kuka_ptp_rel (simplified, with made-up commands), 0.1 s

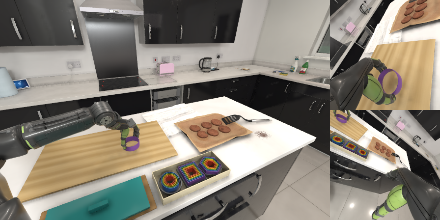R joints 84 55 -42 106 -87 96 -170, 449 -229 1198, 0 0 -100, 76 65 0, 96, tips 15 -12 123, 21 106 124, 4 106 125, -13 107 122, -28 104 102. L joints 86 89 -83 112 70 -61 36, 450 447 1018, 0 0 -100, -99 -16 0, 71, tips 15 -3 124, 24 -90 125, 7 -89 125, -10 -40 61, -21 -40 55. Torso joints 440. Base. Camera 101 49 1439, 76 46 -46, 52 -86 0

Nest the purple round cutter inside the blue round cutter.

L: PTP_REL {A1 0.36, A2 -0.76, A3 1.05, A4 3.20, A5 -1.01, A6 -2.71, A7 3.81}
L: GRIP(56.8)
L: SET_middle({middle_x 0.0, middle_y -0.9, middle_z 0.2})
L: SET_ring({ring_x 0.1, ring_y -0.5, ring_z -1.5})
